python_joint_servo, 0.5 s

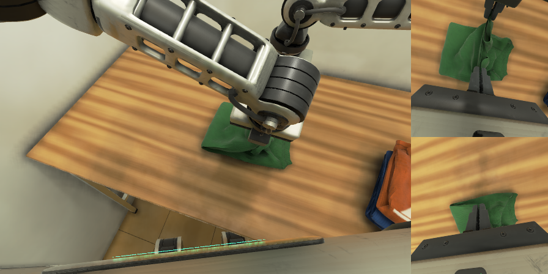R joints 98 47 -106 105 -91 76 85, 454 -200 905, 8 0 -100, -46 -89 -4, 3. L joints 104 -11 -108 104 -107 67 95, 335 -145 909, 38 -17 -91, -44 -90 -2, 4. Torso joints 390. Base. Head -6 57. Camera 109 -7 1250, 54 -5 -84, -10 -99 0
right.servo_j([1.708, 0.821, -1.850, 1.832, -1.595, 1.327, 1.488])
right.gripper.move(0.003)
left.servo_j([1.821, -0.193, -1.888, 1.810, -1.867, 1.178, 1.650])
left.gripper.move(0.004)
torso.move(0.390)
base.move(0.000, 0.000, 0.000)
head.move(-0.101, 1.001)

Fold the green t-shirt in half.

right.servo_j([1.636, 0.933, -1.884, 1.866, -1.653, 1.241, 1.472])
right.gripper.move(0.000)
left.servo_j([1.721, -0.320, -1.936, 1.679, -1.906, 1.159, 1.619])
left.gripper.move(0.002)
head.move(-0.102, 1.000)
